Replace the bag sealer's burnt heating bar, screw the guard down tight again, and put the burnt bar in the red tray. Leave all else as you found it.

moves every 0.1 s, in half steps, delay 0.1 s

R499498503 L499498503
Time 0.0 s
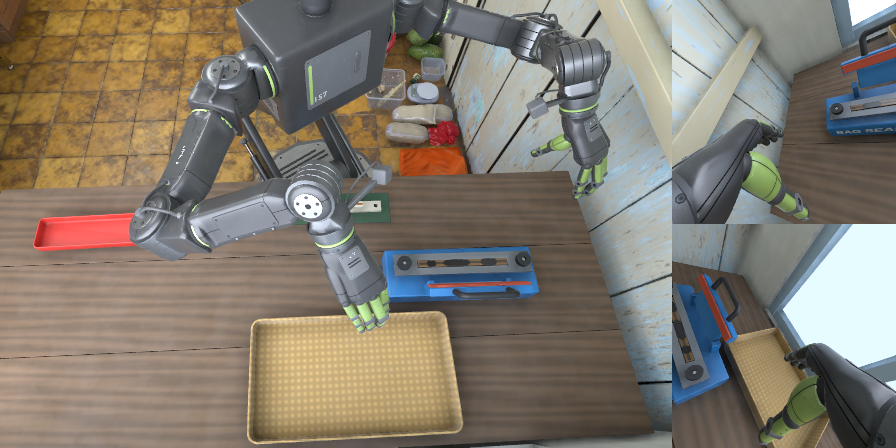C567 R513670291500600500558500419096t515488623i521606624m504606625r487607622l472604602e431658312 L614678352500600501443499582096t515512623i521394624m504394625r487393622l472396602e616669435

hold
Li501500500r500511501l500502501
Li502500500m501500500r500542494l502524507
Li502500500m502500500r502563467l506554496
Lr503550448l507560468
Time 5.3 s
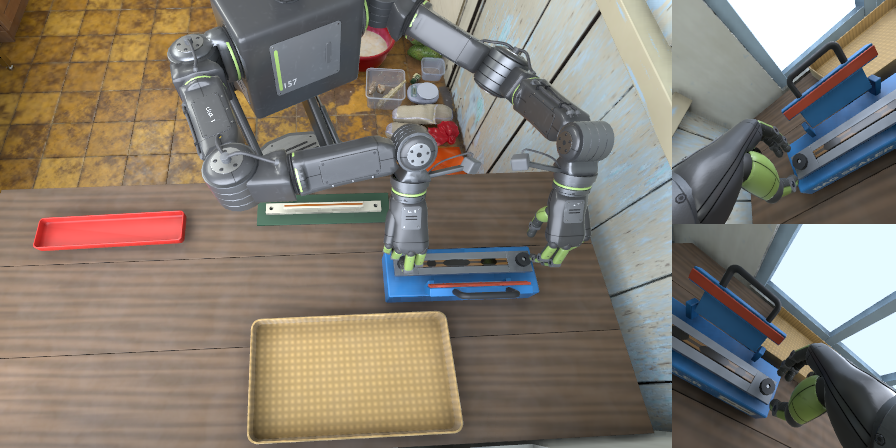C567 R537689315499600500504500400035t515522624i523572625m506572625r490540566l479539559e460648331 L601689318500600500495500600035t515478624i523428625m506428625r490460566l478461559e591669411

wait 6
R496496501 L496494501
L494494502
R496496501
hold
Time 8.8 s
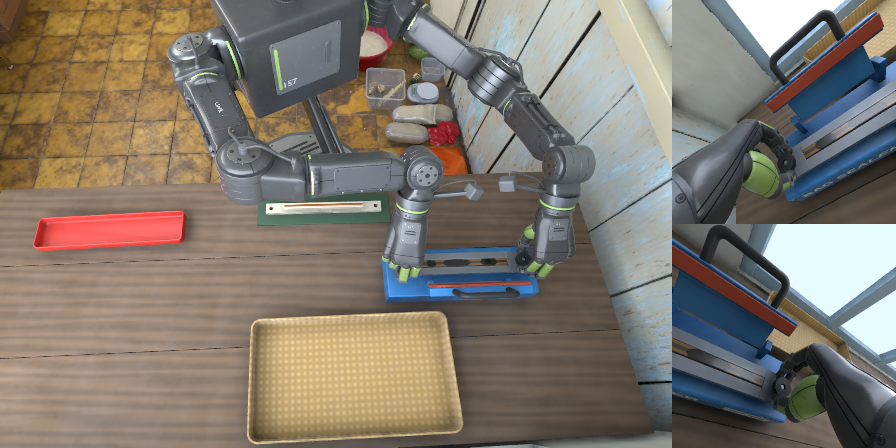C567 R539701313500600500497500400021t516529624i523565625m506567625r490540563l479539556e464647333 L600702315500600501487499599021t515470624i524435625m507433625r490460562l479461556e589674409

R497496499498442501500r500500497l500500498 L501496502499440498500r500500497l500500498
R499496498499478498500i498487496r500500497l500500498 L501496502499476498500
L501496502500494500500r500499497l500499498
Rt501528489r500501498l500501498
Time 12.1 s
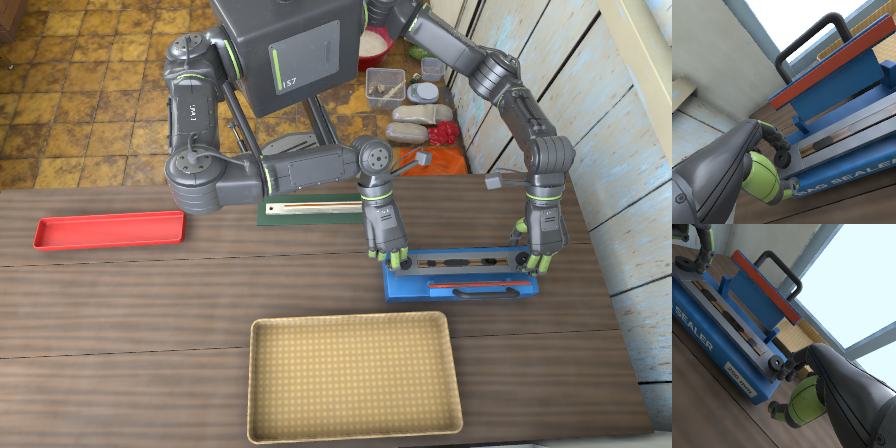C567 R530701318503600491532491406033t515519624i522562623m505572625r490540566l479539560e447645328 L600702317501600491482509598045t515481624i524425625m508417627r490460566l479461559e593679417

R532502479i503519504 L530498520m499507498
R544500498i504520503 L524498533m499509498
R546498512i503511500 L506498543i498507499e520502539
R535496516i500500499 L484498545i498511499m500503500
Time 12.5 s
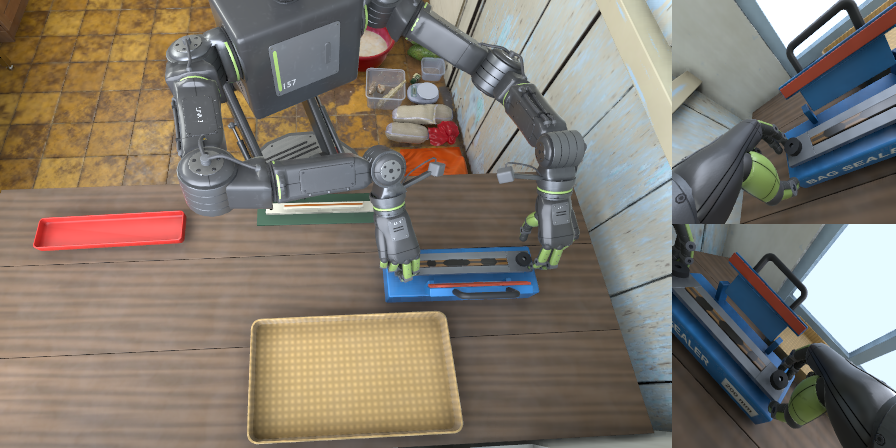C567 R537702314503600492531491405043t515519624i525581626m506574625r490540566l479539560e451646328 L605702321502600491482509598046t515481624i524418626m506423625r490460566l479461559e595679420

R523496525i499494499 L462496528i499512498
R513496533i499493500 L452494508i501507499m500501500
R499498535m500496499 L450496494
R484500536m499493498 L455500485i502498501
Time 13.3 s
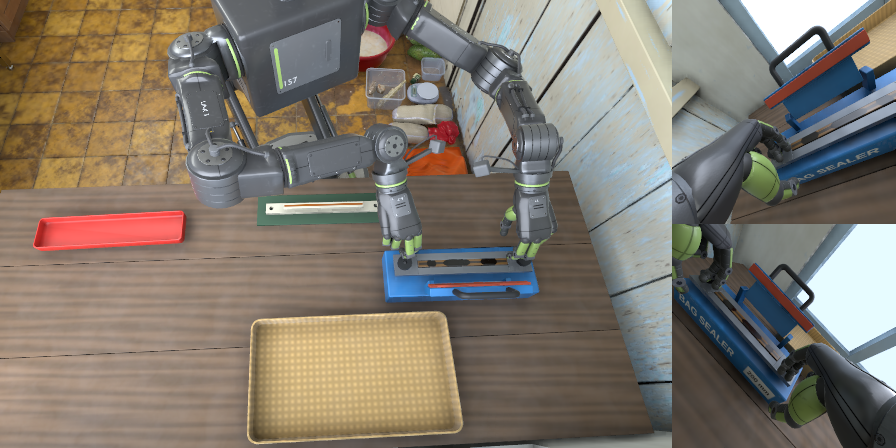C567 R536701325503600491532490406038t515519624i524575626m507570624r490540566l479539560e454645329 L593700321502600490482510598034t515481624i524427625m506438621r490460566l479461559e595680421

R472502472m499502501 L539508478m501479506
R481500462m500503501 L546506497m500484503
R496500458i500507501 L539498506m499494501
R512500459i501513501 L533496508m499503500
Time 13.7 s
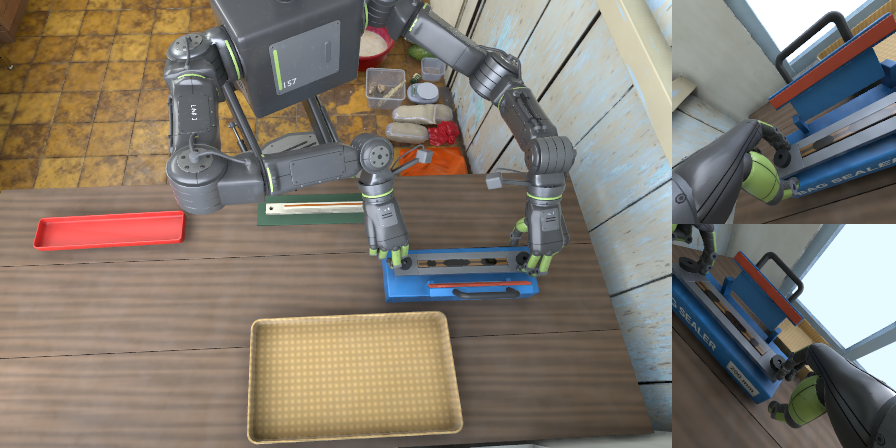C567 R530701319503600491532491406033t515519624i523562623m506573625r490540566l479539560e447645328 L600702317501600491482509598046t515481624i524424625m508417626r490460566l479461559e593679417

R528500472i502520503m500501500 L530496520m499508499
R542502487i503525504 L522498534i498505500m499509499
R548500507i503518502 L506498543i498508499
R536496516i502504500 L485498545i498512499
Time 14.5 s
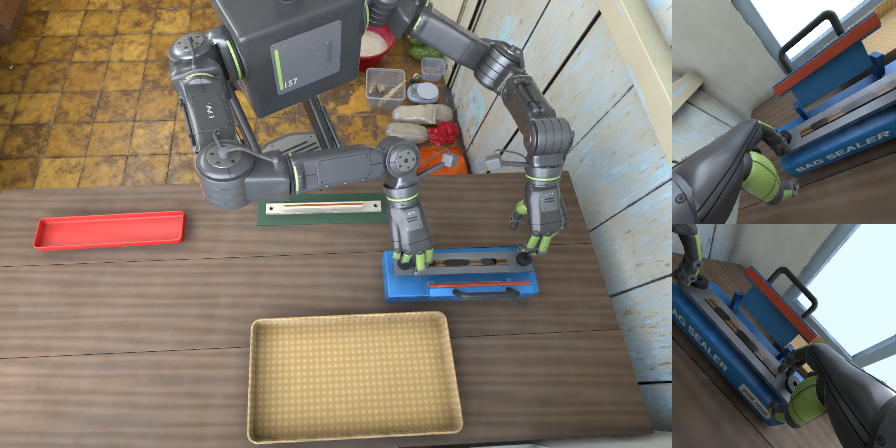C567 R542701319503600491532491406044t515519624i524576626m506581626r490540566l479539560e457646330 L600701326502600491481509598038t515481624i523431625m505427625r490460566l479461559e597681426

R473500530m500491498 L460502475i501496500
R457500517m499490498 L469504461i501496501m502492502
R452500498 L490506454m502487503
R457502483 L514508460i500498500m502481505
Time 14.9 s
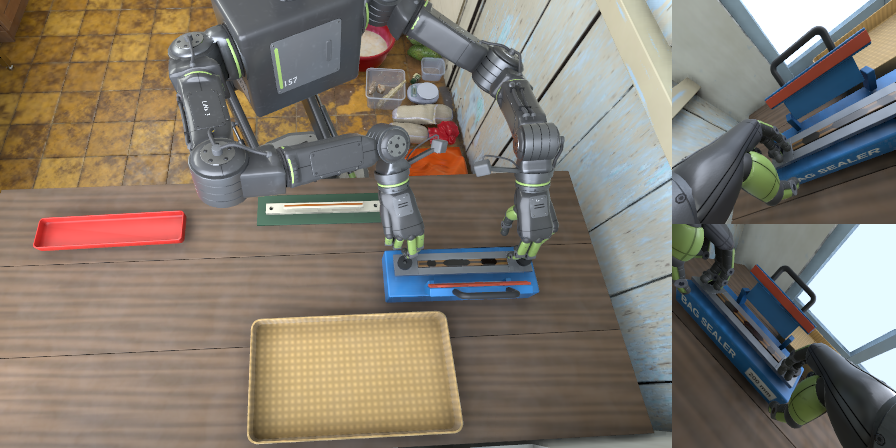C567 R537701325503600491532490406038t515519624i524575626m507570624r490540566l479539560e455645330 L594700321502600490482510598033t515481624i524427625m506439621r490460566l479461559e595680421

R467502472 L534510478m502478507
R478502466i500501500m500503501 L549512493m501474508
R493502460i500505500m500504501 L540512493512498502500m500484503
R508502460i501509501 L514498481517500504500m499500499
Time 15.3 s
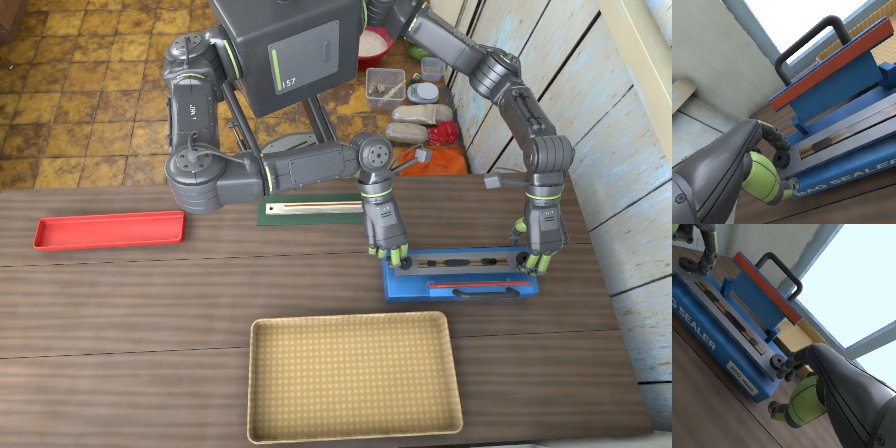C567 R530701320503600491532491406034t515519624i522565624m506572625r490540566l479539560e447644328 L600702317502600492482508598046t515481624i524425625m508416627r490460566l479461559e593678417

R522502468i502516502 L500494485513500501500m499509498
R537500479502500499500i503523504m500501500 L500496494m499511498
R545500489509498501500i504522503 Lm499507499
R536498494517498504500i504511501 L503498503
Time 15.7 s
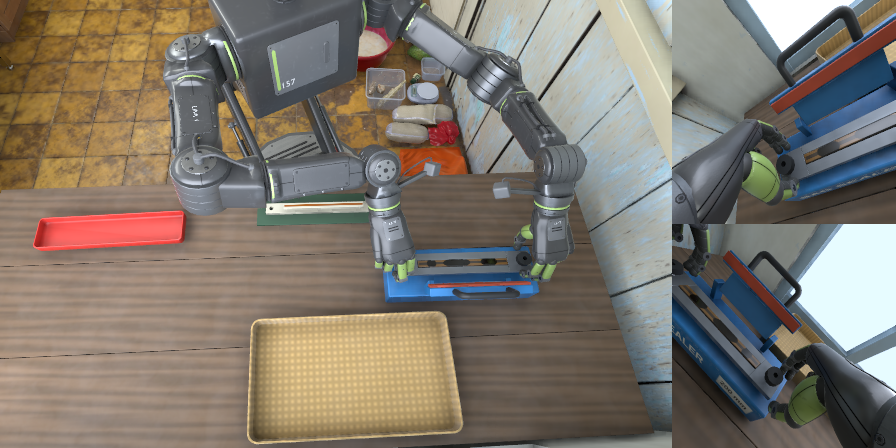C567 R536702313502600494531494405043t515519624i524580626m506574625r490540566l479539560e451646328 L601701314500600500482500598042t515481624i524425625m507425625r490460566l479461559e590674410

R515494494512500504500i500498500
Ri499492500 L494496502500500500500
hold
Ri499495500
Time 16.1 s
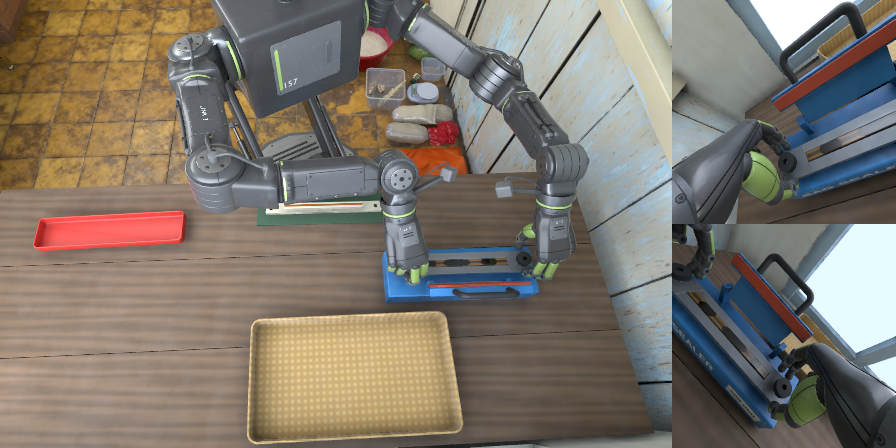C567 R539701313500600500532500405042t515519624i524577626m506574625r490540566l479539560e454646329 L601701315500600500482500598041t515481624i524425625m506425625r490460566l479461559e590674411

hold
hold
R497498499 L500498511490500497500
R495498498 L502498521481500497500
L511498522
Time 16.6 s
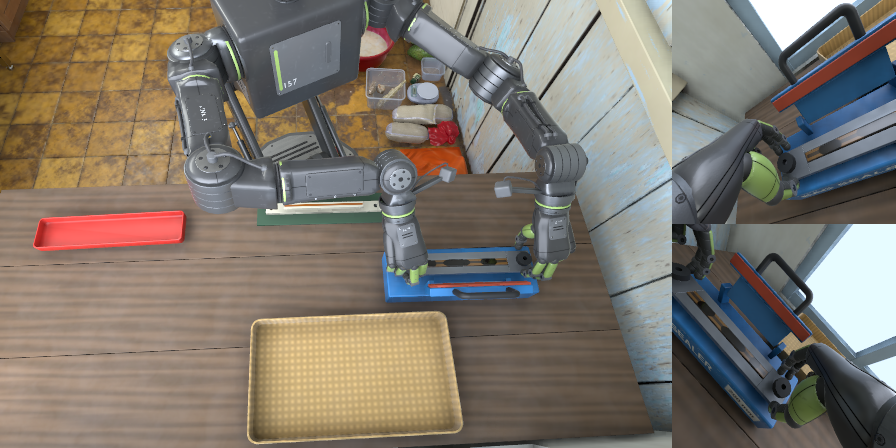C567 R538701313500600500531500405040t515519624i524574626m506574625r490540566l479539560e453646329 L601701315501600498482502598041t515481624i524425625m506425625r490460566l479461559e591675412

R497498503 L517496515496500500500
R498498512492500497500 L518498519i499503500
R502500521483500494500 L518498529i499505500
R509498522 L505498539i499507500
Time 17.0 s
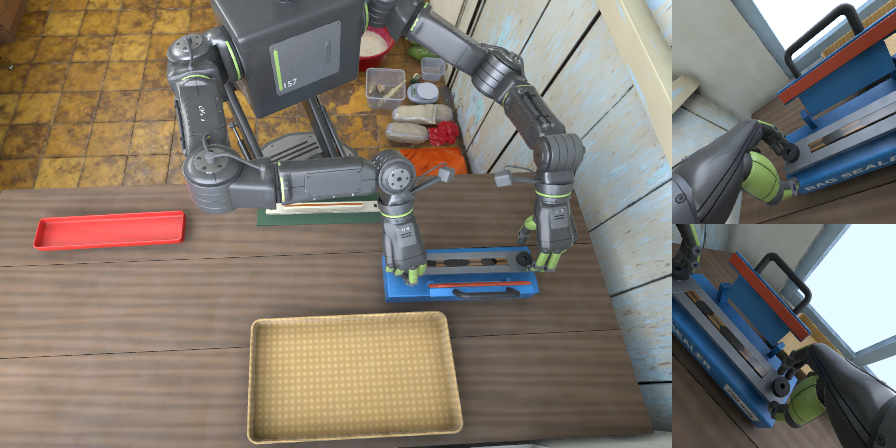C567 R538701314502600496531495405040t515519624i524574626m506574625r490540566l479539560e453645329 L604701319502600491482509598044t515481624i524420626m506425625r490460566l479461559e595678420

R516498519 L488498541i499510499
R516496524 L469498531i500513499
R510498535 L457498517i501511499
R496498538m500495499 L449498503i501507499
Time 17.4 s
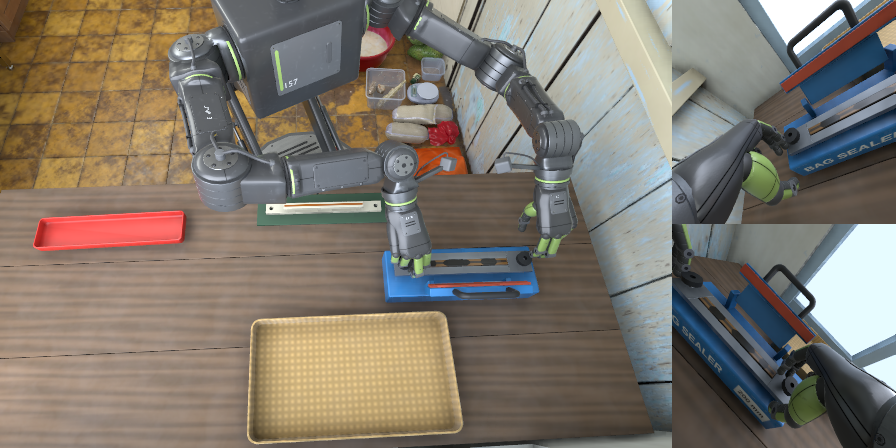C567 R542701317503600492531491405042t515519624i524574626m506578626r490540566l479539560e456645330 L604701326502600491481509598041t515481624i522425625m506425625r490460566l479461559e597680425

R482498535500500500500m500491499 L457498494i501500500
R467498524m499488498 L460502481i501496500
R454500508m498488498 L462502470i501495501
R451502489m497492498 L476504460i500496501m502491503
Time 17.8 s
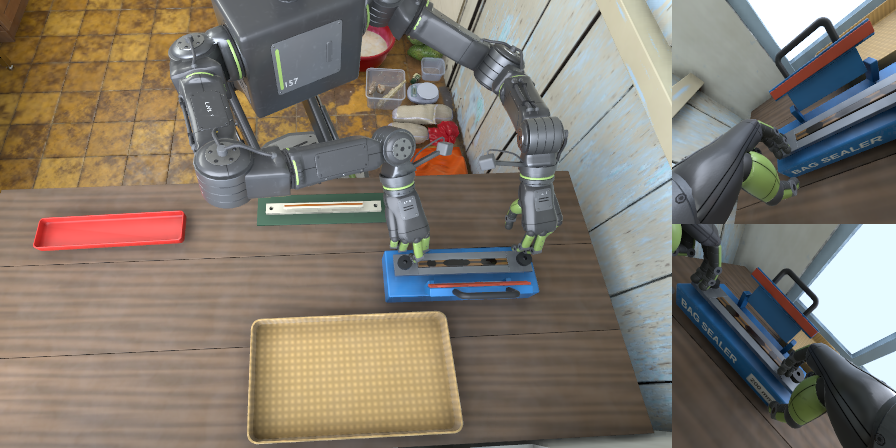C567 R539701325503600491533491406039t515519624i524574626m508573625r490540566l479539560e454644329 L596700325502600491481510598035t515481624i523429625m505434622r490460566l479461559e596680423

R455504479 L495506455i500498500m502487504
R470502473m498501500 L520508464i500499500m502485505
R482500464i500504500m500504501 L534506478m501487503
R496500463m500505501 L536500494m499493501
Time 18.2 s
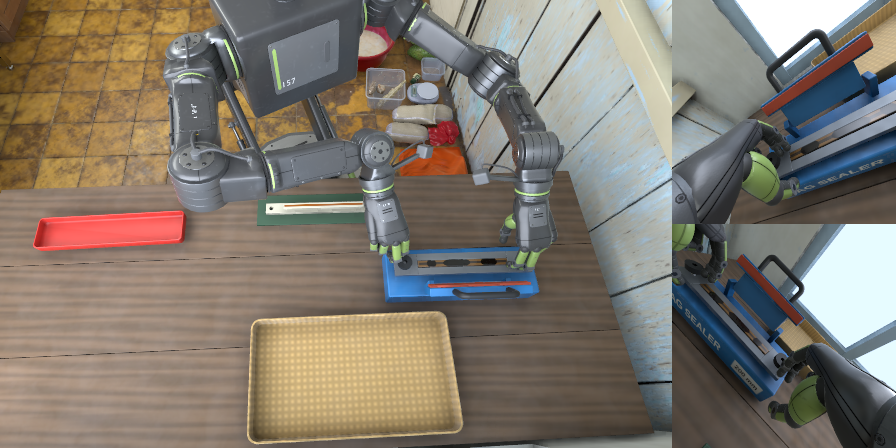C567 R530701321503600492532491406034t515519624i523567625m505569624r490540566l479539560e446644328 L595701317502600492482509598042t515481624i524426625m508423626r490460566l479461559e592679416

R511500463500500500500i501511501m501504501 L530496499m499500500
R526500474i502515502 L517496493509500501500m499505499
R536500488i503513501 L504496483516500502500m499506499
R538498502i503507500 L497494488513500501500
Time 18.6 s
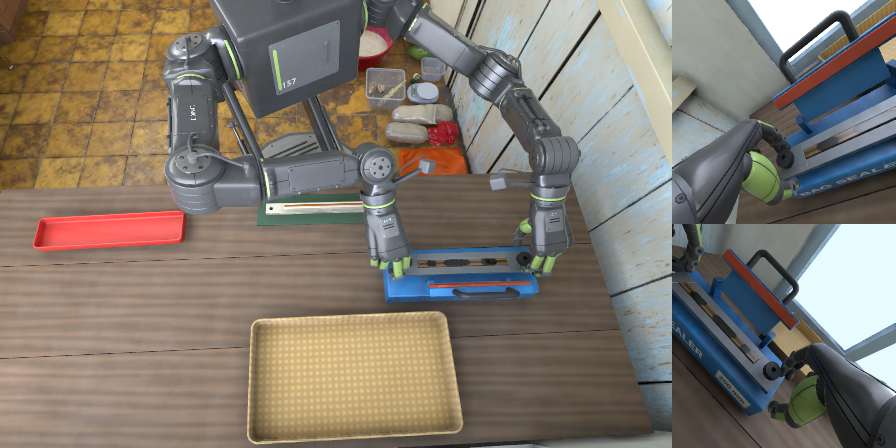C567 R532701314503600491531491405040t515519624i523574625m506574625r490540566l479539560e447645328 L600701316501600494482506598043t515481624i524426626m507421626r490460566l479461559e592677414

R532496511i501499500 L497494497504500500500
R527496519i499495500 L497496503
R525496520i499494500
R523498510
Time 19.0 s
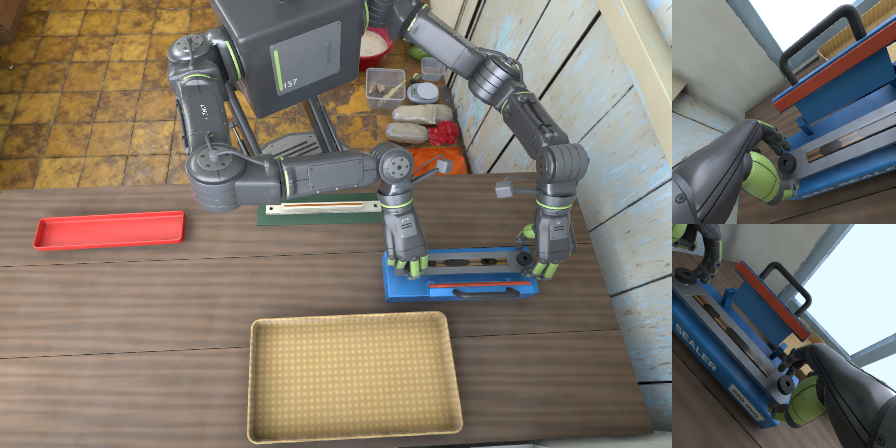C567 R540701316503600491531491405043t515519624i524577625m506577626r490540566l479539560e456645330 L600701314500600500482500598041t515481624i524426626m506425626r490460566l479461559e590675410

R515498494503500501500m500496499
R487496479510500503500
R463496472515506505500 L498496501500504500500
R466496479512538502500m500501500 L496496500500524500500
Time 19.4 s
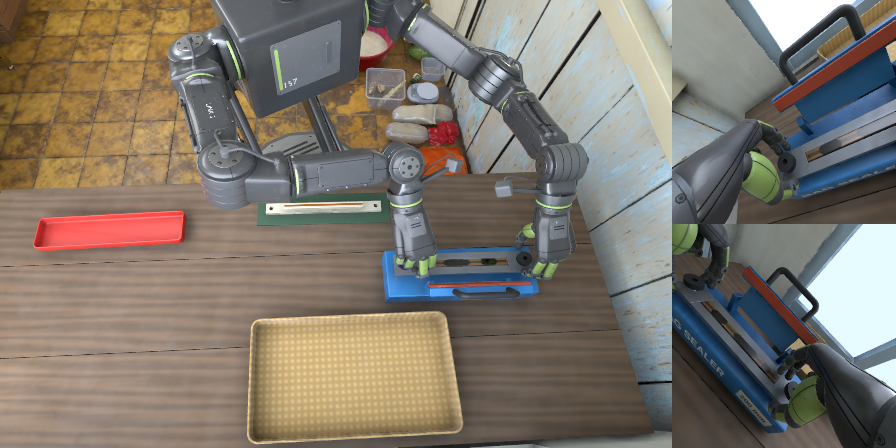C567 R542701315502600495532494405040t515519624i524574625m506574625r490540566l479539560e457645330 L601701315500600500482500598041t515481624i524426626m506425626r490460566l479461559e590675410

R487498494506574500500 L496496501500544500500
R501498504502590499500 L501498502500554500500
R501498504500594500500 L501498502500556500500
R499498503498594501500 L498496501500556500500
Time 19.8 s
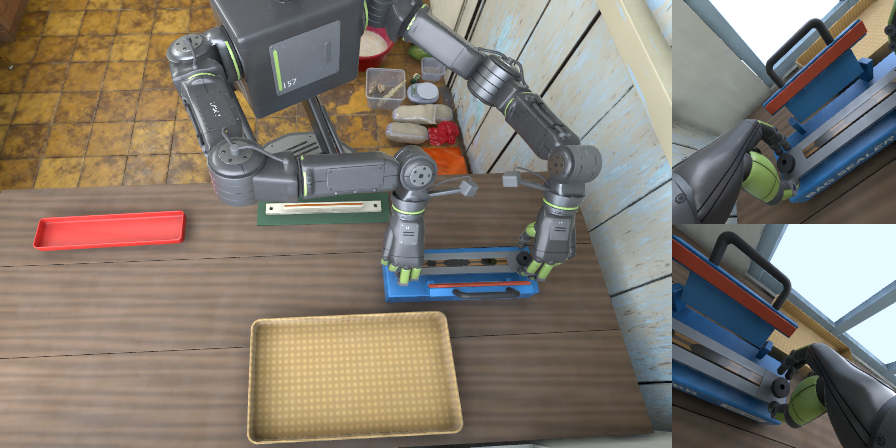C567 R538701312501600500479501402040t515519624i524574625m506575625r490540566l479539560e468646335 L601701315500600500515500599041t515481624i524426626m506425626r490460566l479461559e588672407

R497498503500586500500 L496498501499552498500
R495498504500554500500 L496496501499532498500
L496496501499512498500
hold
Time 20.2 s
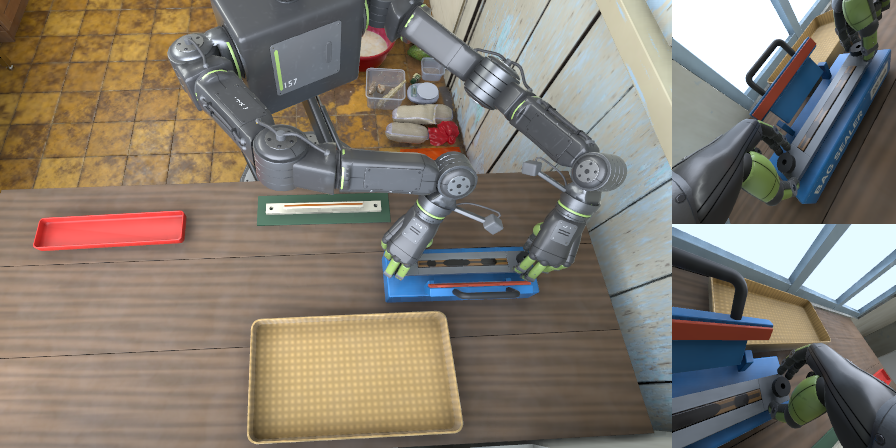C567 R538701313500600500434500425040t515519624i524574625m506575625r490540566l479539560e479649342 L601701314500600500543500590041t515481624i524426626m506425626r490460566l479461559e584667401

R498498501500500500500
hold
hold
Rt500505500i500495500m500495500 Lt500496501i500505500m500506500
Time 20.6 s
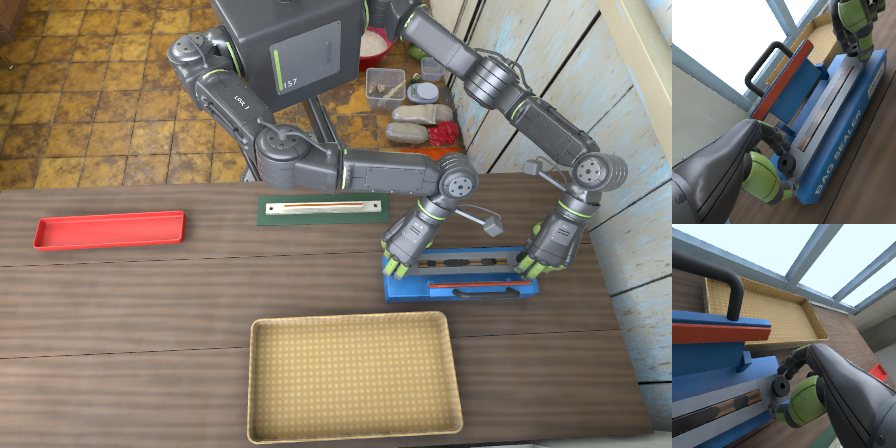C567 R538701313500600500433500425040t515519624i524574625m506575625r490540566l479539560e479649342 L601701314500600500544500590041t515481624i524426626m506425626r490460566l479461559e584667401

R498496501500498500500 L496498501500498500500
R497496499500496500500t500505500i500495500 Li500506500m500506500
R497498499500494500500t500504500i500495500m500495500 L499498503500496500500t500495500i500506500m500506500
R496498501500490500500t500504500i500495500 L499498503500490500500t500494500i500506500m500506500
